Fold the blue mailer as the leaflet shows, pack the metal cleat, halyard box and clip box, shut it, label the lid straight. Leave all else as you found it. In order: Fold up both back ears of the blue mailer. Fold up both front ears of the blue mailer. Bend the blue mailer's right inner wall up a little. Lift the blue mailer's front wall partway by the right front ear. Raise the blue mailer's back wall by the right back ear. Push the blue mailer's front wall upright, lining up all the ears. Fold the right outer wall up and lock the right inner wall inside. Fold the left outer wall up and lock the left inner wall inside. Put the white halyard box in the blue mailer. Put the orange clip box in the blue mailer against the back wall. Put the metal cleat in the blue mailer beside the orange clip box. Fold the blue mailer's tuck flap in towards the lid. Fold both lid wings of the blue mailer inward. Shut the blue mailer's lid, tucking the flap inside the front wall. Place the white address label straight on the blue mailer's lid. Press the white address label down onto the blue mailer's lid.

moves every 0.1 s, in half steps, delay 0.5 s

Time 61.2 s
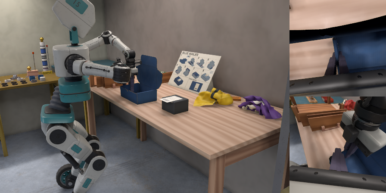C516 R461612706504560580600498496000e470568578 L474628711500600501552501415009e429535764

R512556485
L497512504
hold
hold
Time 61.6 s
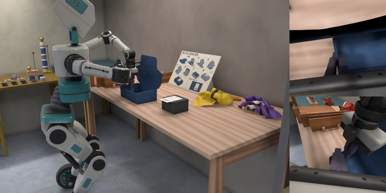C516 R461612705504558581600498497000e470569576 L474628711500600501552501415009e429535764

hold
hold
L500502504501500502522
R503546492 L501492502
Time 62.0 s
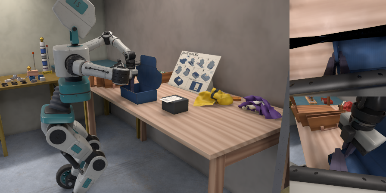C516 R463612705505559581600498496000e469569576 L473630711499600503553503415012e430536763

R505524488 L501452502
R509502478483504506500 L501406502501500502540
R529484443479514508500 L490382516502500499540
R547468411477524512500 L473382536503502496525e445438532
R552456400474532515500 L445420573504502494500e421450565
